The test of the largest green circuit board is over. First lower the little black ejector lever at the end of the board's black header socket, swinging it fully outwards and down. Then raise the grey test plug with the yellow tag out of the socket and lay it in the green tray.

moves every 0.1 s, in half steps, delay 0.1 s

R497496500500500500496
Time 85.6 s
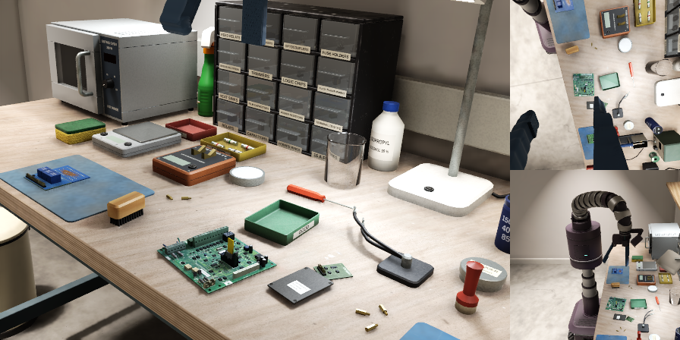C521 R500523427501600500567499575116e442433429

R497512490501506502500
R500536474504518502496
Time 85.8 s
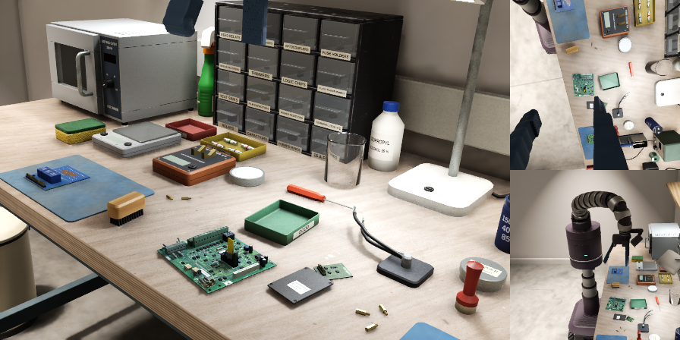C521 R500523427501600500567500574112e442433429

R502550467507526502500
R502552467507532502497
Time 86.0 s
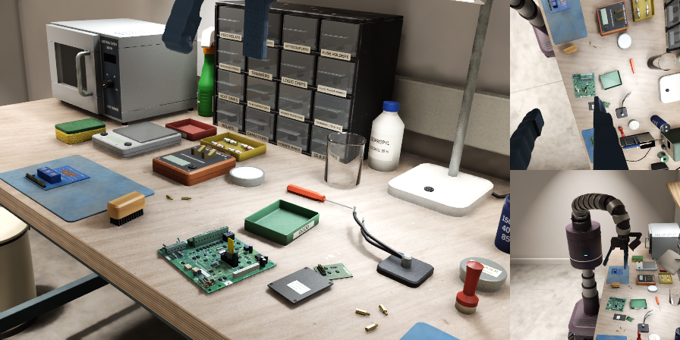C521 R500529424499600502573499568108e443436427

R501546470505534503500
R501540476505532503497
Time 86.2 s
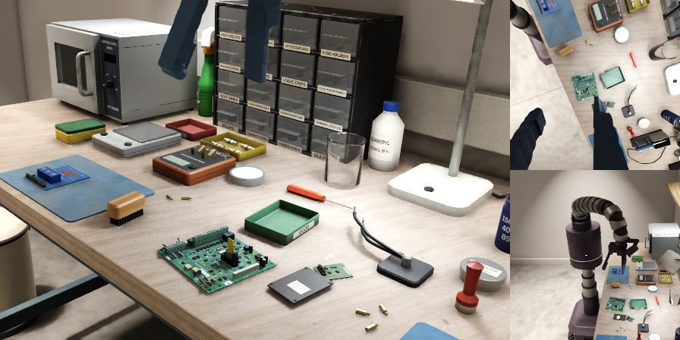C521 R501535420498600505581498558105e445441422

R501542476506532501500
R501540479506532501497
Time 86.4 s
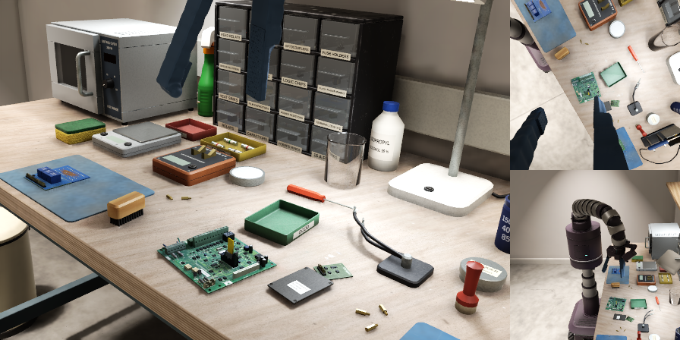C521 R501540417497600508588498548102e447446419

R501536479507534502500
R502538480505532503497
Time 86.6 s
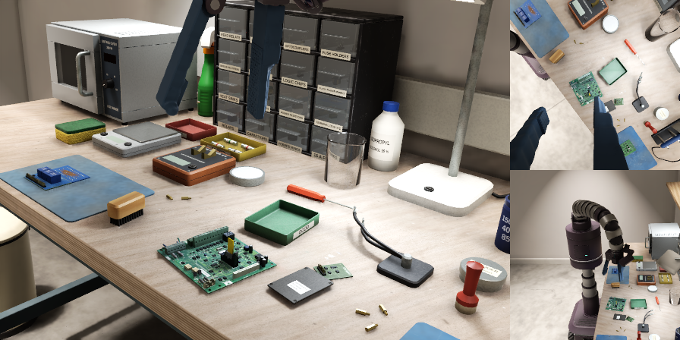C521 R501545415498599511593498536099e447449416

R500538482504532502500
R500540484506532501497
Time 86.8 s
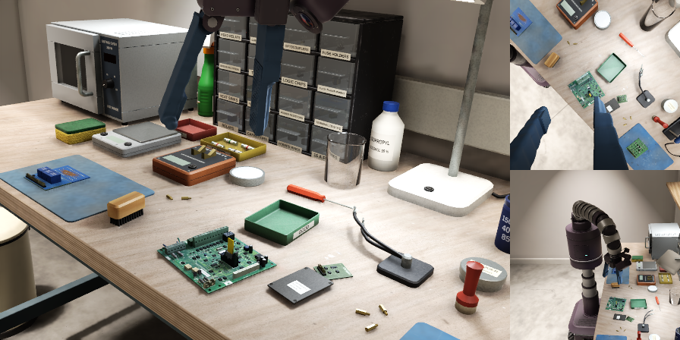C521 R502549413497599514597499524096e448454413

R499540483507534502500
R500544482507534502496
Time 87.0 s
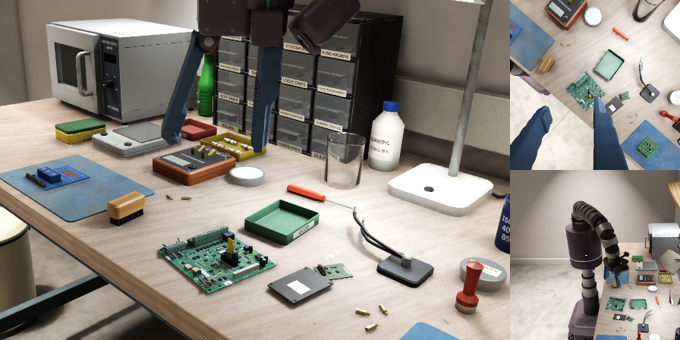C521 R502554411499599516599499511093e449457411

R501546486505532503500
R499552486505532503496
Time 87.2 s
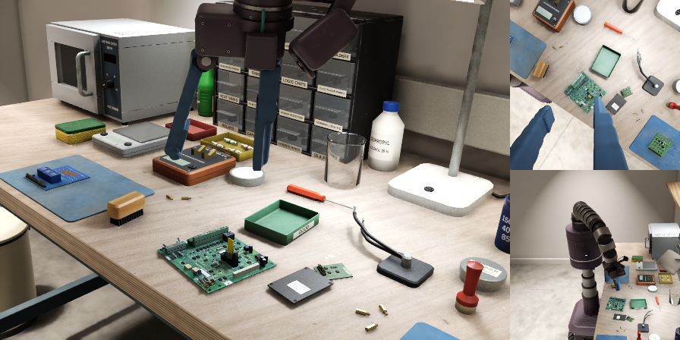C521 R503559409500598519600501498089e449462408

R499560486507532502500
R498566481507532502496
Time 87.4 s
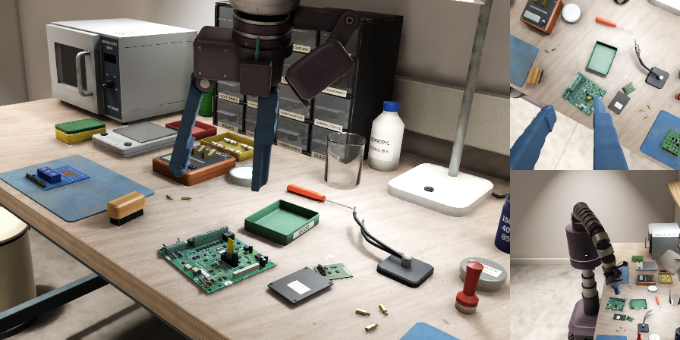C521 R503566408500598522599503486085e449468406

R499564486503520500500
R500556490
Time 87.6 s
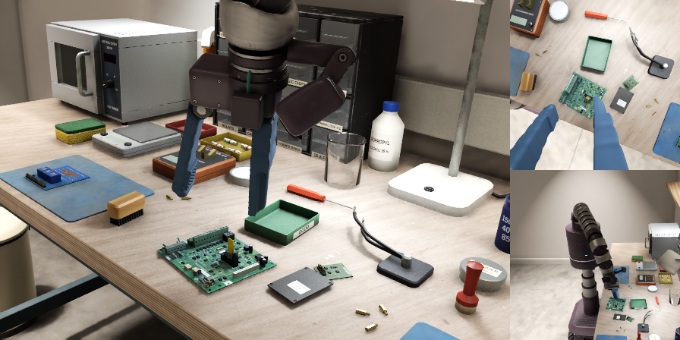C521 R502574406501597525597505475081e449474403

R502532493499502498500
hold
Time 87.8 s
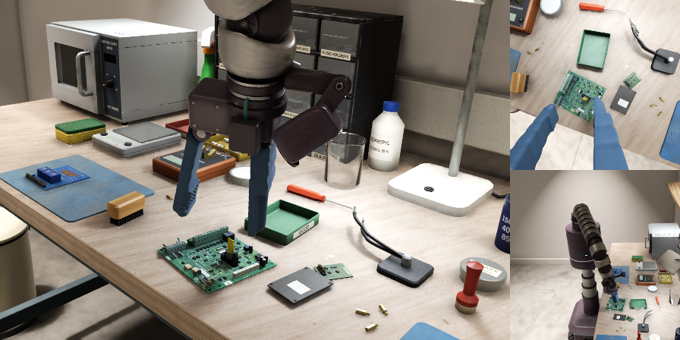C521 R503580405502597524596505474081e449480402

R497500500
hold
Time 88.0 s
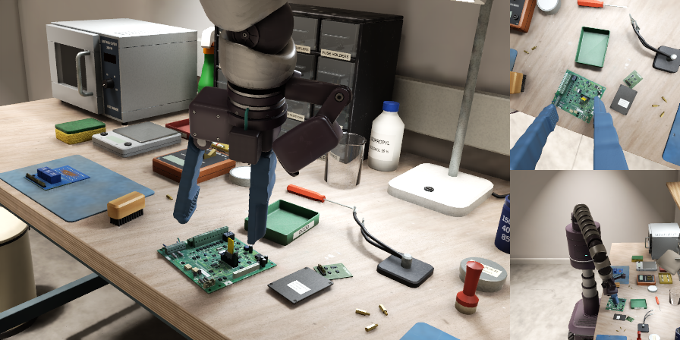C521 R503581404502597524596505474081e449483402

hold
hold
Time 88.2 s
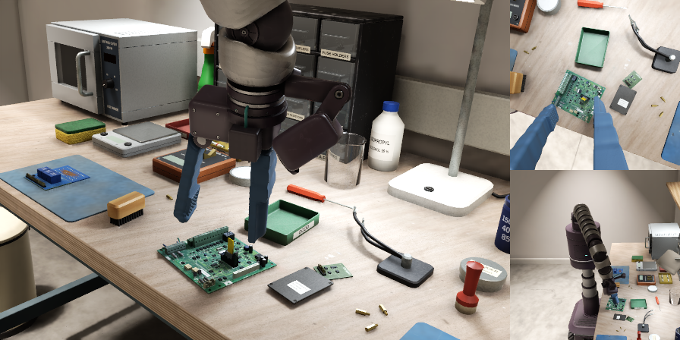C521 R503581404502597524596504474081e449483402

hold
R494494499
hold
